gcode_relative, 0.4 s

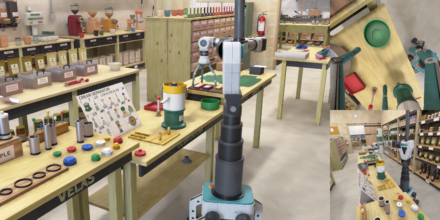R 174 -565 202, 0 0 -100, -15 99 0, 165, tips 0 -89 199, 77 44 200, -77 44 200. Base. Camera 128 1944 773, 12 -95 -29, -99 -13 0

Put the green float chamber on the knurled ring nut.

G91 G1 X-34.7 Y-64.1 Z-61.4
